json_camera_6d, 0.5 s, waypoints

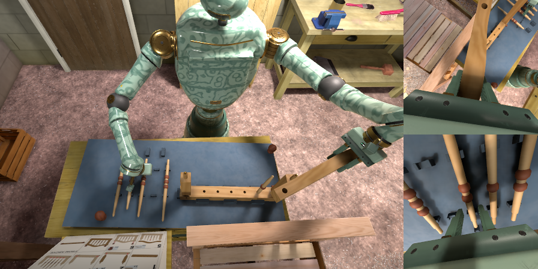R -278 180 1047, -4 30 95, -100 -2 -3, 34. L 443 93 721, -42 60 68, -43 -79 44, 37. Base. Camera 1064, 4 -50 -86
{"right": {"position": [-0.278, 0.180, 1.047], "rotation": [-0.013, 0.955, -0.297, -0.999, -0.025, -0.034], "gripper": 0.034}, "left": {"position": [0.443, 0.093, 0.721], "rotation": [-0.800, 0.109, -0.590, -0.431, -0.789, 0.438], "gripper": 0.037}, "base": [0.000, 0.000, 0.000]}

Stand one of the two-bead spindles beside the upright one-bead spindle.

{"right": {"position": [-0.278, 0.190, 1.064], "rotation": [-0.014, 0.955, -0.296, -0.999, -0.024, -0.033], "gripper": 0.034}, "left": {"position": [0.443, 0.092, 0.721], "rotation": [-0.800, 0.108, -0.591, -0.431, -0.789, 0.438], "gripper": 0.000}, "base": [0.000, 0.000, 0.000]}
